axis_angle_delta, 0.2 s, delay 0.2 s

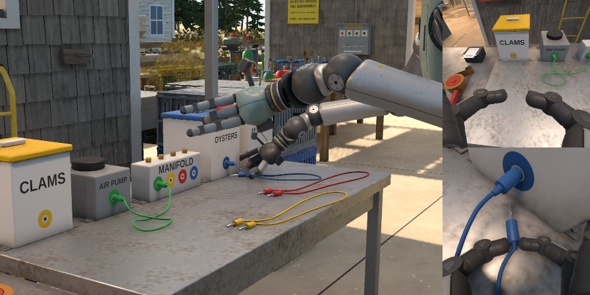R 660 -462 808, 71 14 -69, 37 -91 19, 10, tips 0 -17 129, 23 95 136, 0 10 131, -23 93 137. L 576 386 1100, 90 -20 -39, -27 -95 -14, 22, tips 0 21 129, 23 -99 132, 0 -19 131, -23 -100 131. Base. Camera 261 1672 1286, 22 -96 -17, -98 -22 0

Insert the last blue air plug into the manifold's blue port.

right position: -2.9 1.0 1.8; rotation: 0.01 0.03 -1.00 3.5; gripper: 0.0; thumb: 0.0 0.9 -0.4; index: 0.0 -0.3 0.2; middle: 0.0 -1.3 -0.7; ring: 0.0 0.1 0.0
left position: -0.1 0.0 0.0; thumb: 0.0 0.0 0.0; index: 0.0 -0.4 -0.4; middle: 0.0 -0.1 0.0; ring: 0.0 -0.3 -0.3
base: 0.0 0.0 0.0
